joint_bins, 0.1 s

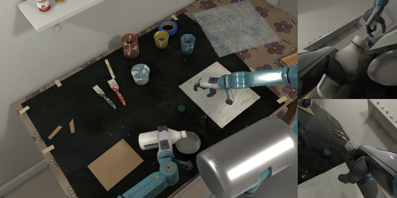R joints 105 69 -124 100 -134 13 -142, 568 -345 90, 26 0 -96, 86 46 24, 31, tips 15 15 124, 15 79 126, 6 43 74. L joints 62 21 -95 106 -26 -60 93, 504 -66 78, 52 -34 -79, -73 32 -61, 36, tips 15 -17 122, 21 -71 122, 3 -66 127. Torso joints 258. Camera 9 305 1222, 49 -31 -81, -60 -80 -6

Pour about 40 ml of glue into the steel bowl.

127 128 128 128 127 128 128 82 128 128 128 128 128 128 128 128 128 126 129 129 128 127 132 135 57 128 128 128 128 128 128 128 128 128 128
